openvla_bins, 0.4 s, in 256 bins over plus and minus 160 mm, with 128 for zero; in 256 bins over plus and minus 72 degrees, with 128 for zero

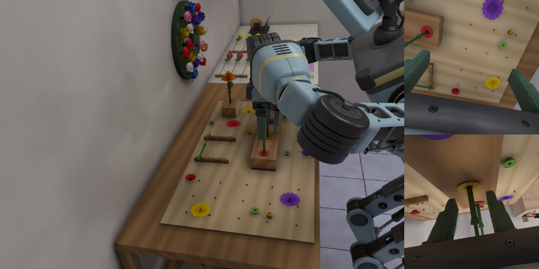R 225 -18 1237, -11 98 -19, 96 6 -27, 40. L 169 -31 971, 10 84 53, -26 54 -80, 110. Base. Camera 1545, -10 -84 -53

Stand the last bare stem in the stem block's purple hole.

129 120 129 128 128 128 93 128 128 128 128 128 128 255 128 128 128
